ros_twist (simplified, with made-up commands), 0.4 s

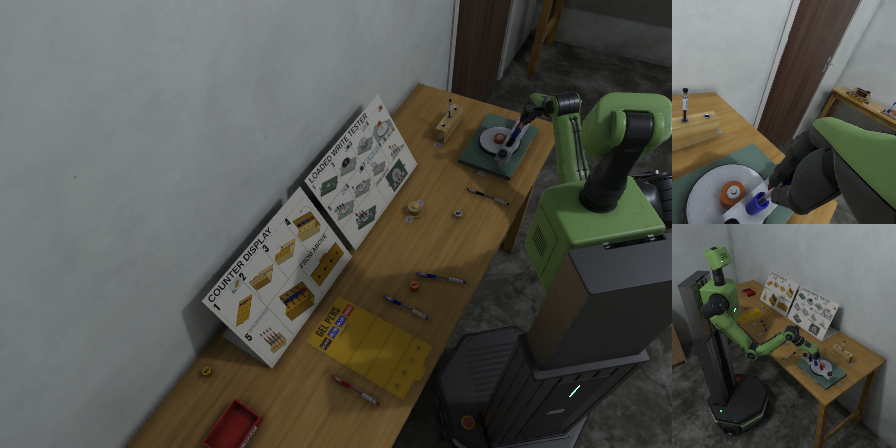R 649 -152 161, 19 19 -96, 95 -28 13, 0, tips 15 39 124, 24 51 126, 7 55 126, -10 41 60. Base. Camera -484 501 1294, 60 1 -80, -13 -98 -11

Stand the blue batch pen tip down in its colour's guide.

twist: {linear: {x: 0.000, y: 0.000, z: 0.000}, angular: {x: 0.00, y: 0.00, z: 0.00}}
gripper: {position: 0.007}
thumb: {thumb_x: 0.000, thumb_y: -0.022, thumb_z: 0.001}
index: {index_x: 0.005, index_y: 0.019, index_z: 0.003}
middle: {middle_x: 0.002, middle_y: 0.017, middle_z: 0.001}
ring: {ring_x: 0.000, ring_y: 0.000, ring_z: 0.000}
cmd_vel: {linear: {x: 0.000, y: 0.000}, angular: {z: 0.000}}
